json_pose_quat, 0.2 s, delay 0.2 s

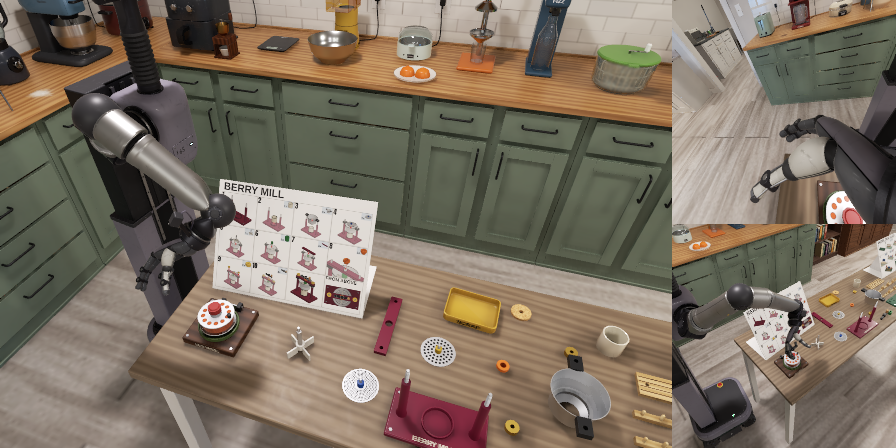R 423 -435 251, 15 -84 -52, -95 4 -32, 72, tips 13 -5 104, 20 78 106, 5 82 105, -8 34 56. Base. Camera 1037 -806 921, -36 68 -64, 89 46 -1
{"arm": {"position": [0.423, -0.435, 0.251], "rotation": [0.236, 0.547, -0.680, 0.427], "gripper": 0.072, "thumb": [0.013, -0.005, 0.104], "index": [0.020, 0.078, 0.106], "middle": [0.005, 0.082, 0.105], "ring": [-0.008, 0.034, 0.056]}, "base": [0.000, 0.000, 0.000]}

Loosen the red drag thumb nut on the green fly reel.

{"arm": {"position": [0.426, -0.421, 0.231], "rotation": [0.217, 0.639, -0.663, 0.325], "gripper": 0.053, "thumb": [0.013, 0.006, 0.104], "index": [0.020, 0.069, 0.105], "middle": [0.005, 0.070, 0.105]}}
